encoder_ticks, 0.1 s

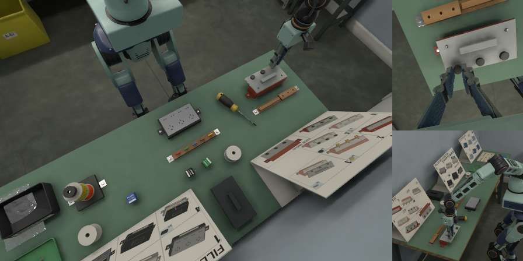R joints -76 57 -35 86 39 49 28, 365 457 82, 0 0 -100, 0 -100 0, 18. Torso joints 373. Base. Camera 631 -132 701, -26 21 -94, 52 85 5
1181,2698,1654,3025,2493,2607,2364,18,373,0,0,2048

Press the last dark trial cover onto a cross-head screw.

1185,2707,1658,3019,2495,2604,2364,9,373,0,0,2048
